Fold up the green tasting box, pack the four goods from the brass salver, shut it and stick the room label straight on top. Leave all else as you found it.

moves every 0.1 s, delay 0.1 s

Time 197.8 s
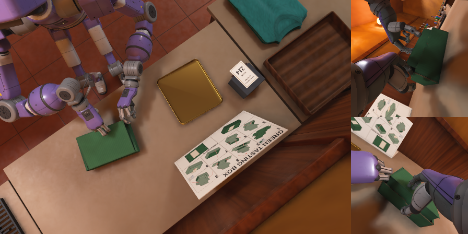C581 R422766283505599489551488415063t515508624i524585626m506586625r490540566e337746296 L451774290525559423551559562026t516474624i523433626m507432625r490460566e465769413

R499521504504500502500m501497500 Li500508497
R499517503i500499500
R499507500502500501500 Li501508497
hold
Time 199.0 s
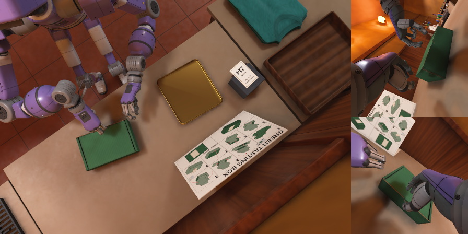C581 R417763281503600494557493418035t515521624i524572626m507571626r490540566e332744295 L458768294527559424548560564017t516467623i523434625m506436624r490460564e469766418

R460498469501483500500t500503499i500497499m500497499 L542496514495487507500
R460499469501482501500t501514497i499493498m500493497r500500498 L542497514495487506500
R460499468501482501500t500501500i500499500m500499500r500500499 L543497514495486506500
R460499468501483501500t500506499i500497500m500497500r500500498 L544497513495486506500
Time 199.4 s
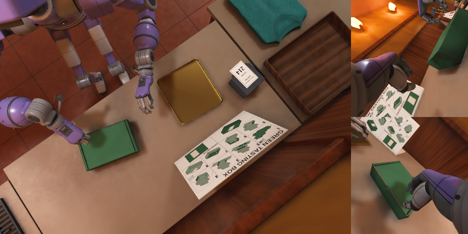C581 R401761269503600496575495434024t515528623i523566625m506566624r490540566e310736296 L475766300535557426531568567023t515472624i524434626m506434626r490460566e465765425

R460500470500483501500t499495501i500503501m500504501r500500501 L532498510496490505500
R461500470500482501500t500496501
R461499469501482501500 L502500500
R461499469501483501500
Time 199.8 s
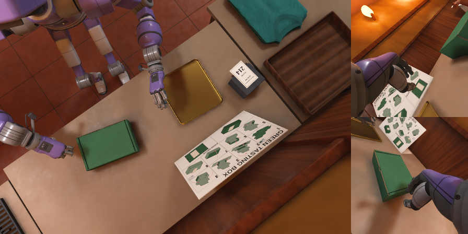C581 R383761255502600497590497456025t515527624i523567625m506567625r490540566e297729300 L489765304541556428516573566024t515472624i524434626m506434626r490460566e461767427

R461500470500483501500
R462500471500482501500
R461500469500482501500
R461500469500483501500 L500500500
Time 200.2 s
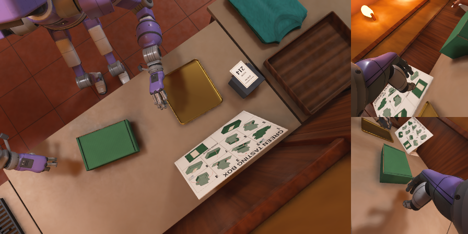C581 R366760242502600499598498481028t515526624i523568625m506568625r490540566e296726300 L488765304541556428516573566024t515472624i524434626m506434626r490460566e461767427

R463500470500483502500
R465499472500484502500
R472500478500487502500
R484500488500493501500
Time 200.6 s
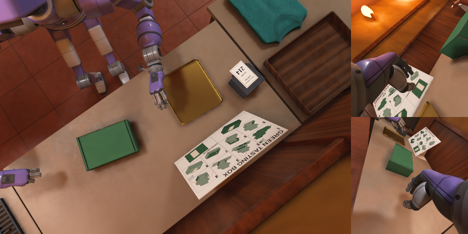C581 R350760229501600500600499506028t515526624i523568625m506568625r490540566e305722293 L488764304541556428516573566024t515472624i524434626m506434626r490460566e461767427

hold
hold
hold
R500500500500500501500
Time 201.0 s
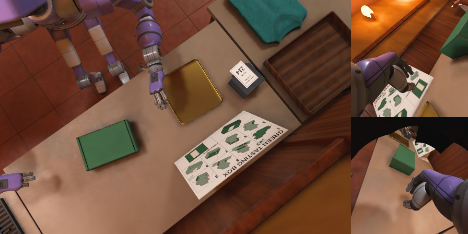C581 R346760226501600500599499512028t515526624i523568625m506568625r490540566e309720290 L488764304541556428516573566024t515472624i524434626m506434626r490460566e461767427

R500500500 Le507495502
Le514490504
Le516488505
Le515489504
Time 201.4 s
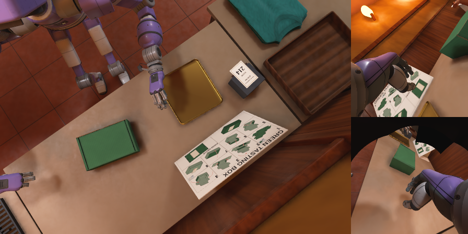C581 R346760226500600500599500512028t515526624i523568625m506568625r490540566e309720290 L489765304541556428516573566024t515472624i524434626m506434626r490460566e464765428

Le515488503
Le515488503
Le516486502
Le517485502
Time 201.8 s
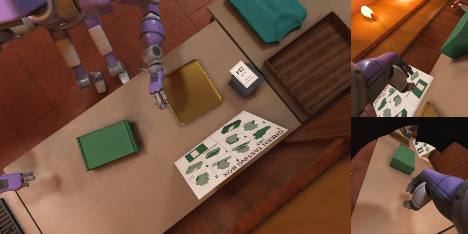C581 R346760226500600500599500512028t515526624i523568625m506568625r490540566e310719290 L488764304541556428517573566024t515472624i524434626m506434626r490460566e470760429

Le519483501
Le520481500
Le522478498
Le525475496
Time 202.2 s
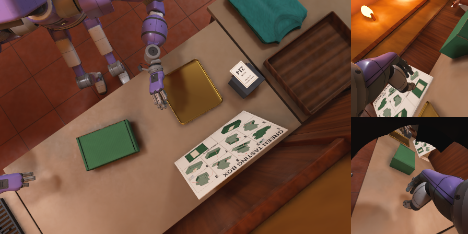C581 R346760226500600500599500512028t515526624i523568625m506568625r490540566e309719290 L488765304541556428517573566024t515472624i524434626m506434626r490460566e478753429

Le528470494
Le528466490
Le520474492
hold
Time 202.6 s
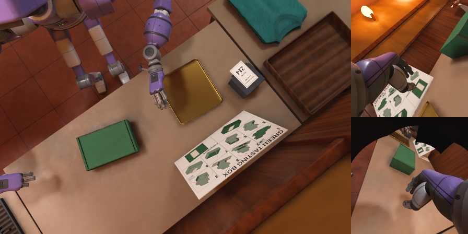C581 R346760226500600500599500512028t515526624i523568625m506568625r490540566e309720290 L488764304541556428517573566024t515472624i524434626m506434626r490460566e489740427

L500501500
R500500500
hold
hold
B499505504
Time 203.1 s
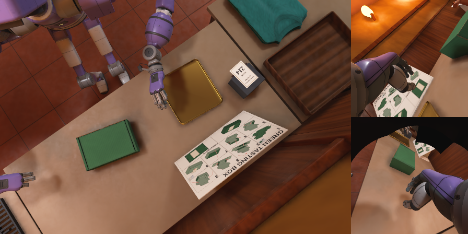C581 R346760226500600500599500512028t515526624i523568625m506568625r490540566e309720290 L489765304541556428516573566024t515472624i524434626m506434626r490460566e491738426

B497512511
B495520519
B494526524
B493530528
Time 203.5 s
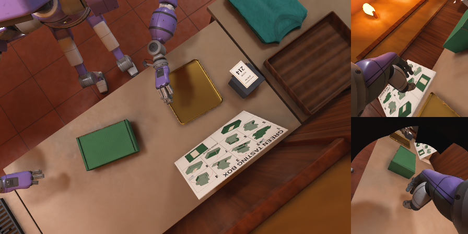C581 R358760229500600500599500516028t515526624i523568625m506568625r490540566e317720291 L497765312544556430514573567024t515472624i524434626m506434626r490460566e494738432

B492532529
B492531528
B493527525
B495521520
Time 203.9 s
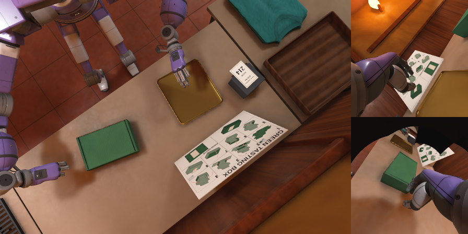C581 R383760237500600500597500524028t515526624i523568625m506568625r490540566e337720295 L515765331549556433508573568024t515472624i524434626m506434626r490460566e502738450

B497514514
B499506506
hold
hold
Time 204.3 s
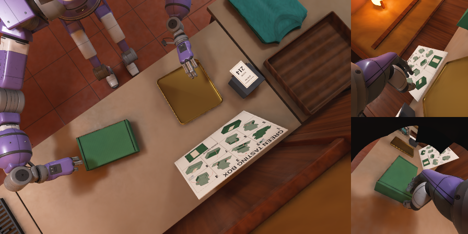C581 R393760240500600500596500528028t515526624i523568625m506568625r490540566e347720297 L522765339551556435506573568024t515472624i524434626m506434626r490460566e505738460

hold
hold
hold
hold
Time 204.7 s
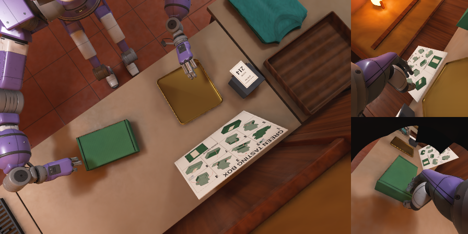C581 R392760239500600500596500527028t515526624i523568625m506568625r490540566e346720297 L521765338552556435506573568024t515472624i524434626m506434626r490460566e505738459

L517503509496495505500
L534507519493490509500
L541509524492488511500e485509512
L542508523491487511500e486510509
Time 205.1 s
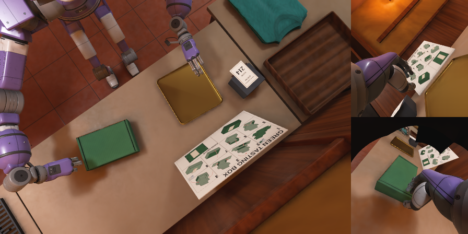C581 R392760240500600500596500528028t515526624i523568625m506568625r490540566e347720297 L531766344552557436493577563024t515472624i524434626m506434626r490460566e502740462

L541508522491487511500e487511506
L541508522491488511500e488512503
L542508521492489509500e491511500
L541508518494491507500
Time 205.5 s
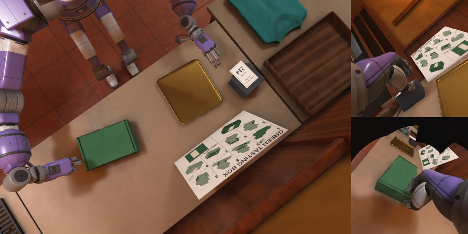C581 R392760240500600500596500528028t515526624i523568625m506568625r490540566e347720297 L549770353554557438470582549024t515472624i524434626m506434626r490460566e496744465

L540507514496494505500
L536506509
L522504505
L508501502500499500500
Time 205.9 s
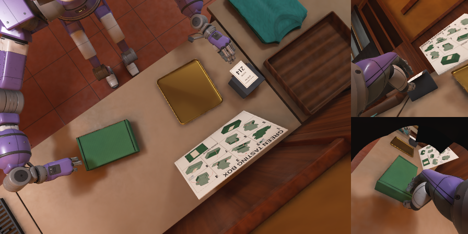C581 R392760239500600500596500528028t515526624i523568625m506568625r490540566e347720297 L565773359555557439461582542024t515472624i524434626m506434626r490460566e494749462

hold
hold
L504501494e505499494
L509503488e508502488
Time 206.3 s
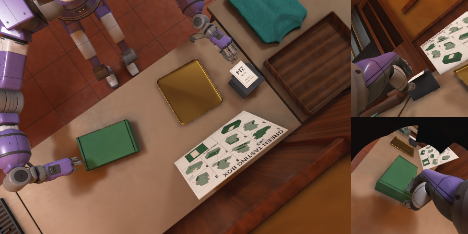C581 R392760240500600500596500528028t515526624i523568625m506568625r490540566e347720297 L566773359555557440461582542024t515472624i524434626m506434626r490460566e494749462

L512503486
L512503487
L511502487
L510503488
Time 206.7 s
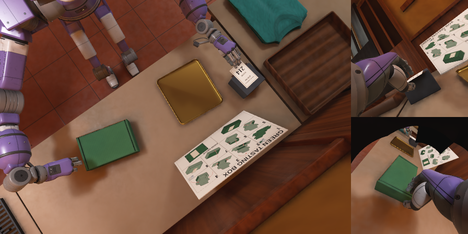C581 R392760239500600500596500528028t515526624i523568625m506568625r490540566e346720297 L571774353555557440461582542024t515472624i524434626m506434626r490460566e497751455

L507501493
hold
L500500500
hold
Lt500496500i500504500m500503500
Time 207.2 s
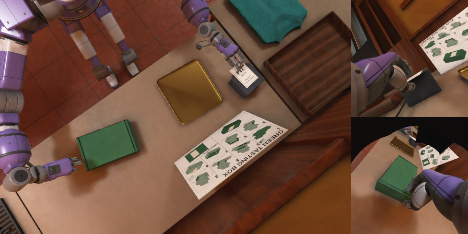C581 R392760240500600500596500528028t515526624i523568625m506568625r490540566e346720297 L573775350555557440461582542024t515472624i524434626m506434626r490460566e498753451

Lt500494500i500506500m500505500
Li500506500m500506500
Lt500495500i500506500m500506500
Lt500496500i500506500m500506500
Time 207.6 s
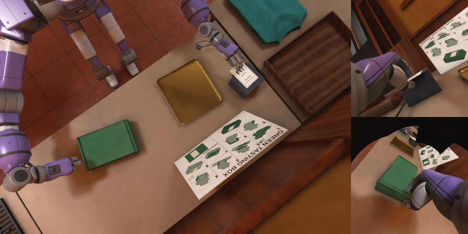C581 R392760239500600500596500528028t515526624i523568625m506568625r490540566e346720297 L573775350555557440461582542012t515467624i524440626m506440626r490460566e498753451

Lt500495500i500506500m500506500
Lt500495500i500507500m500506500
Lt500495499i499502499m500501499
Lt501496498i499504498m500503498
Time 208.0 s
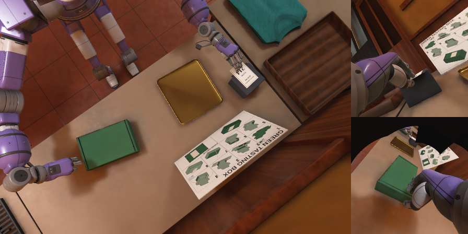C581 R392760240500600500596500528028t515526624i523568625m506568625r490540566e346720297 L573774350555557440461582542005t515464625i525445627m506444627r490460566e498753451

Lt501492497i498505497m500505497r500500499
Lt501492497i499507497m500506497r500500497
Li499506498
L500501499m500506497r500500497
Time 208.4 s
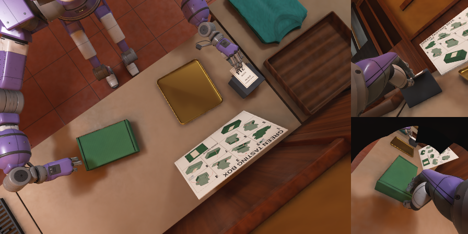C581 R392760240500600500596500528028t515526624i523568625m506568625r490540566e346720297 L573774350556557439461582542001t515461624i524446625m506444626r490460564e498753451

L500496500t501492498i498507498m499507497r500500497
L500491500t501491497
L499486500r500500497
L499481501m500504498
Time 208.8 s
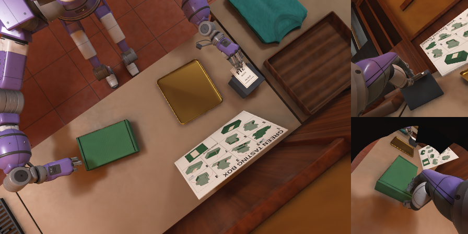C581 R392760239500600500596500527028t515526624i523568625m506568625r490540566e346720297 L573772350555557440461582542000t515460623i524447625m506447624r490460560e499752452

L498474502r500499497
L499467502
L499464502e518461512
L498463502r500499499e517459510
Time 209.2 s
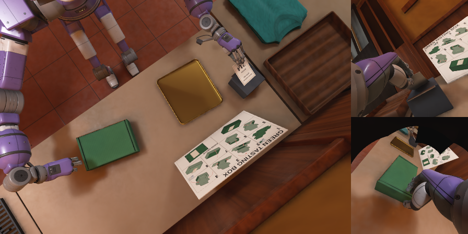C581 R392760240500600500596500528028t515526624i523568625m506568625r490540566e346720297 L573760351555557440461582542000t515459623i524448625m506447624r490459557e504742456

L494464500e514460508
L489468496500501500500e511465505
L481477490e509474500
L475487485500502500500e507484497
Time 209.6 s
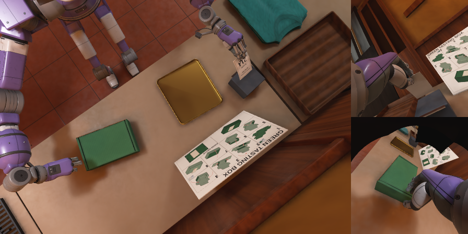C581 R392760240500600500596500528028t515526624i523568625m506568625r490540566e347720297 L569745350555557439461582542000t515459623i524448625m506447624r490458556e510725460

L482494489e503496497
Le501500498
hold
hold
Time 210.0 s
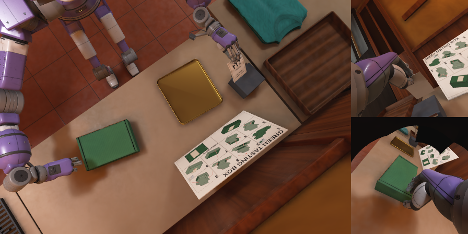C581 R392760240500600500596500528028t515526624i523568625m506568625r490540566e347720297 L563743346554557438462582543000t515459623i524448625m506447624r490458556e512721458

L481500488500502500500
L462501477500503500500
L454500472500503500500t500493498m500503499r500499499
L454501472500504500500
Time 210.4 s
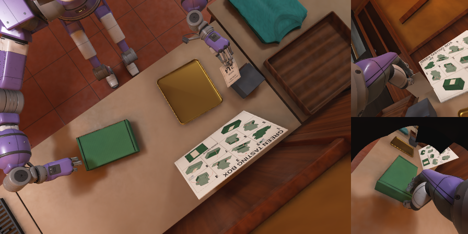C581 R392760239500600500596500527028t515526624i523568625m506568625r490540566e347720297 L552743340552557437463582544000t515459623i524448625m506447624r490458556e512725456

L455501472500504500500e498528479
L454501472500504500500e497528475
L455500472500504500500e494530472
L455500472500504500500e492531470
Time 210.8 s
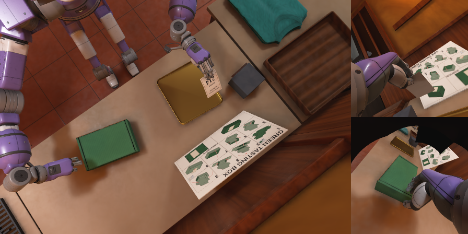C581 R392760239500600500596500528028t515526624i523568625m506568625r490540566e346720297 L533744328549557435466582546000t515459623i524448625m506447625r490457556e511737447

L454500472500504500500e490530467
L455500473500504500500e488528465
L455501473500503500500e486526464
L454501472500504500500e483524462
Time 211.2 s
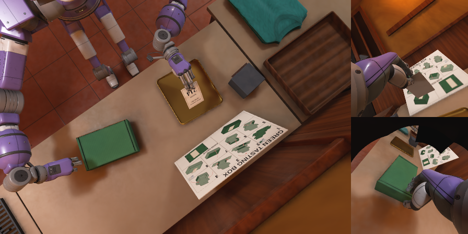C581 R392760239500600500596500528028t515526624i523568625m506568625r490540566e347720297 L513744316546558432468582548000t515459623i524448625m506447625r490457556e507750433

L454500472500504500500e481522461
L456501473500503500500e480520462
L456501473500503500500e478517462
L454501472500504500500e476514462
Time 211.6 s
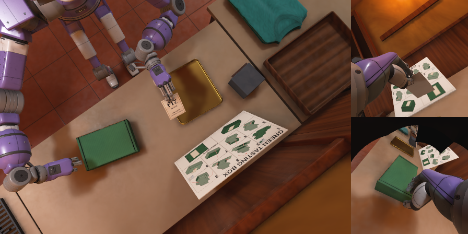C581 R392760240500600500596500528028t515526624i523568625m506568625r490540566e347720297 L493744304543558430470582549000t515459623i524448625m506447625r490457556e499760417

L454500472500504500500e474512463
L455500472500504500500e473509464
L456501473500504500500e472506466
L455501473500504501500e471504467
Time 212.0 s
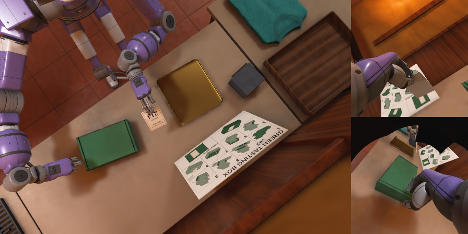C581 R392760239500600500596500528028t515526624i523568625m506568625r490540566e347720297 L473744292539558428473582551000t515459623i524448625m506447625r490457556e487766400

L455501473499503500500e471502469
L455500473499503500500e471499470
L455500473500504500500e470497471
L456501473500504500500e470495473
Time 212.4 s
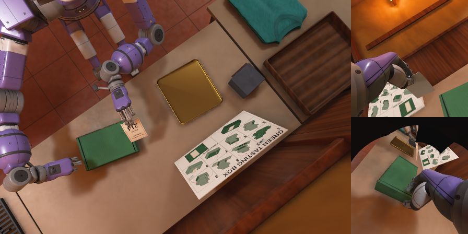C581 R392760239500600500596500528028t515526624i523568625m506568625r490540566e347720297 L453744280535557426476582552000t515459623i524448625m506447625r490457556e474766386

L455501472500504500500e475489470
L455500473500504500500e484479465
L455500473500504501500e489471462
L459501475500503501500e489470465
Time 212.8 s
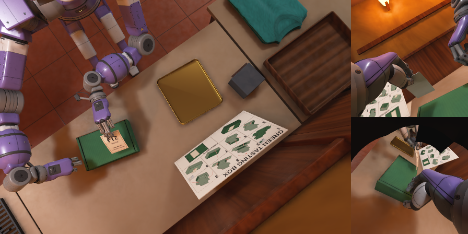C581 R392760239500600500596500527028t515526624i523568625m506568625r490540566e347720297 L433745268531557424479582553000t515459623i524448625m506447625r490457555e463761373

L473500484500502500500e491480478
Le498493493
hold
hold
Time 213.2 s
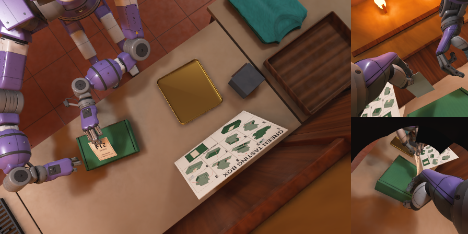C581 R392760239500600500596500528028t515526624i523568625m506568625r490540566e346720297 L424745262530557423479582553000t515459623i524448625m506447625r490457556e460753363

R513502503500499500500 L499511501500499501500t499493498i499505498m500505498e500500501
R525503507 L498521503499497502500e500499500
R532504509500498500500 L499523503499497502500e501498498
R531504508 L500518503499498502500e503496497
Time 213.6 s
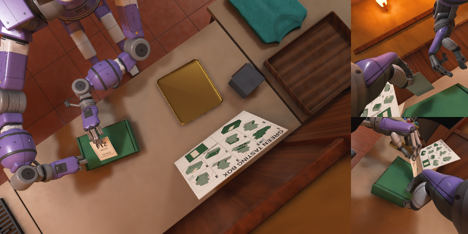C581 R399761241500600500596500529028t515526624i523568625m506568625r490540566e348721297 L424750263531557424477582552000t515459624i524448625m507447625r490457555e460753363

R531504508500499500500 L499515504e503497498
R530503508500498500500 L498513506499500500500e503499500
R530504508500498500500 L497512508499500499500e503500500
R528503508500499500500 L497513509498500499500e501502502
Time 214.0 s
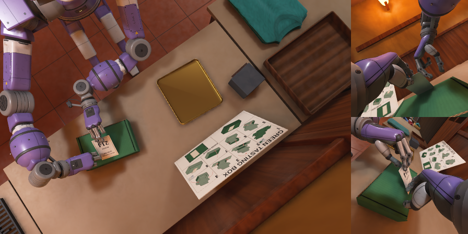C581 R413762245500600500595500531028t515526624i523568625m506568625r490540566e355722296 L423757265531556423475583550000t515459624i524448625m507447625r490457555e461752362

R518502505 L496515509498500499500e499505505
L496516509498500499500e497508506
R500500500 L496516508498500499500e495512509
L497515507498500499500
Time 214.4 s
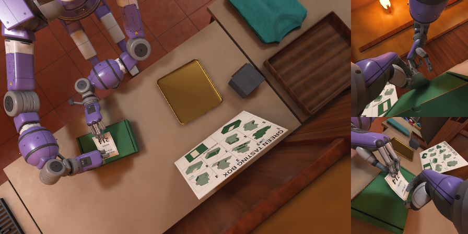C581 R419763246500600500595500532028t515526624i523568625m506568625r490540566e359723296 L421763269532553421477585548000t515459624i524448625m507447625r490457555e461754364

L499509504
L500504501
hold
hold
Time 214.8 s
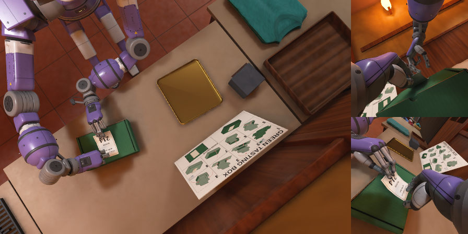C581 R419763246500600500595500532028t515526624i523568625m506568625r490540566e359723296 L421766271532551421477586546000t515459624i524448625m507447625r490457555e460756366

hold
hold
R508506504
R515512507
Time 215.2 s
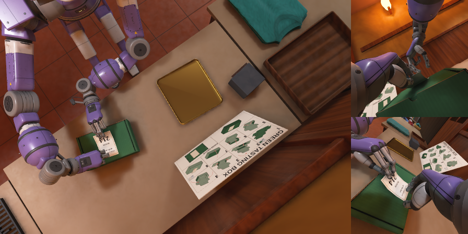C581 R419763247500600500595500532028t515526624i523568625m506568625r490540566e359723296 L421766271532552421477586546000t515459624i524448625m507447625r490457555e460756366

R518514509500499500500
R517513508 Lt500492497
R511512505
R504512502
